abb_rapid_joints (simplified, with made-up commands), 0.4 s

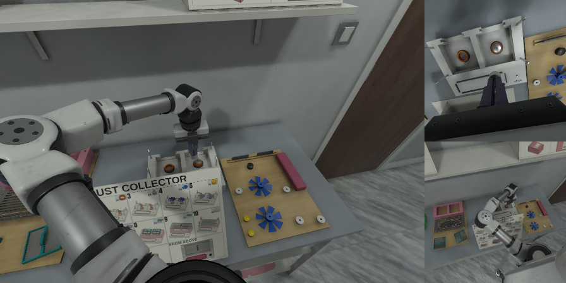R joints -45 107 100 104 75 77 125, 735 -51 160, -1 0 -100, 0 -100 0, 5. Torso joints 678. Base. Camera 250 -17 673, 70 -15 -70, -21 -98 0
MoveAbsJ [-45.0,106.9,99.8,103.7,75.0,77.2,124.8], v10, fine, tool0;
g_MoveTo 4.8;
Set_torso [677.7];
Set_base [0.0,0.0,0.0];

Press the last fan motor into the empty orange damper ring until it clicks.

MoveAbsJ [-49.3,104.3,101.1,93.5,75.9,78.8,138.8], v300, fine, tool0;
g_MoveTo 0.0;
